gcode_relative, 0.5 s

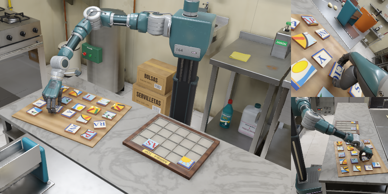R 493 -524 26, 0 0 -100, 99 11 0, 49, tips 15 14 124, 24 79 125, 7 78 125, -10 40 58, -21 41 52. Base. Camera 1572 273 897, -82 -26 -52, -34 94 6

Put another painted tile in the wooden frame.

G91 G1 X-2.3 Y13.1 Z25.0 A0.0 B0.0 C2.0 S34.8
M100 (ring) -0.2 1.6 -1.3
